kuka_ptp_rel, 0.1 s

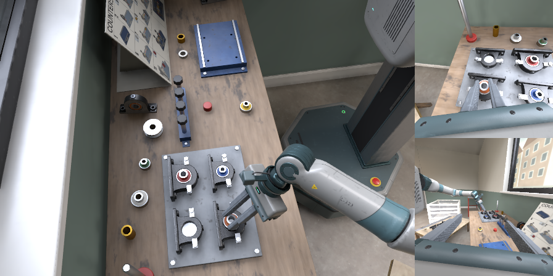R joints 1 46 23 118 -53 75 -44, 458 -300 253, 26 96 -7, 96 -27 -10, 128. L joints 59 65 -64 114 47 -75 -118, 660 427 71, 55 13 -82, 22 -98 0, 25. Torso joints 661. Camera 727 674 937, -5 -50 -86, -99 17 -4

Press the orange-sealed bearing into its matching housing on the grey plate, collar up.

L: PTP_REL {A1 -0.22, A2 -0.06, A3 -0.09, A4 -0.04, A5 -0.25, A6 0.17, A7 0.14}
L: GRIP(0.2)
